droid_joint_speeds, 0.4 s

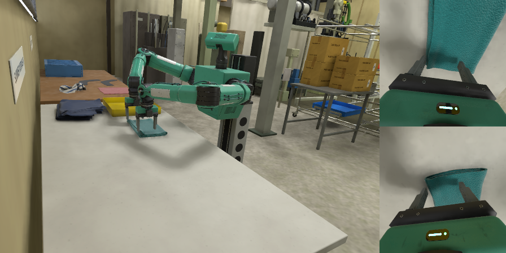R joints 110 29 -118 102 -73 69 -24, 567 -112 44, -2 3 -100, -100 1 2, 82. L joints 96 30 -99 100 97 -82 -21, 568 86 43, -4 -3 -100, -100 1 3, 82. Torso joints 521. Base. Camera 1039 1312 513, -49 -81 -32, -87 49 9

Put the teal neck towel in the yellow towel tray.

[0.01, 0.01, -0.01, 0.05, -0.07, -0.04, 0.05, 0.25, 0.01, 0.01, -0.01, 0.04, -0.06, 0.02, 0.04, 0.25, 0.000, 0.000, 0.000, 0.000]
